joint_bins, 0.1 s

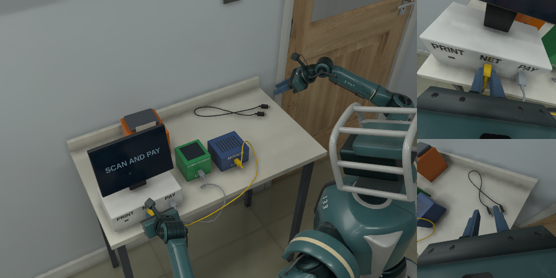R joints 77 78 -61 92 -86 57 -7, 566 -428 150, 72 26 -65, 34 -94 0, 30. L joints 52 63 -52 105 -122 44 21, 592 279 42, 77 -30 -57, -36 -93 0, 15. Torso joints 255. Base. Camera -106 821 1182, 47 -56 -68, -78 -63 -2

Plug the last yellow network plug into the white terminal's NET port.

128 128 128 128 128 128 128 69 128 128 128 128 128 128 128 0 128 128 128 128
